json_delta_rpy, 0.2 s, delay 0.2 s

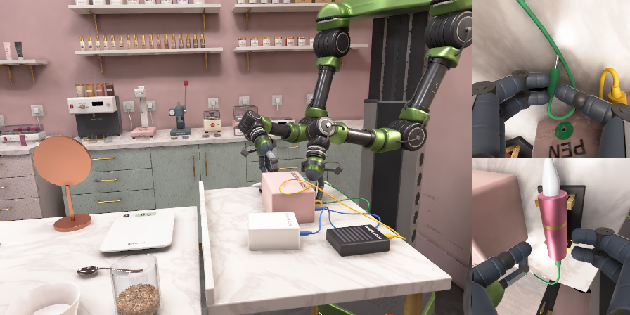R 571 -170 54, 4 41 -91, -54 -76 -37, 44, tips 0 -31 130, 12 30 131, -12 30 131. L 565 -12 -1, -3 -1 -100, 95 30 -3, 4, tips 0 12 128, 12 -10 130, -12 -8 130. Base. Camera 1457 500 401, -70 -67 -24, -69 73 -3

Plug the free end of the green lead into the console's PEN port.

{"left": {"position": {"x": -10.4, "y": -2.1, "z": 0.3}, "rotation": {"roll": -0.1, "pitch": 0.3, "yaw": 2.0}, "grip": 0.00}}
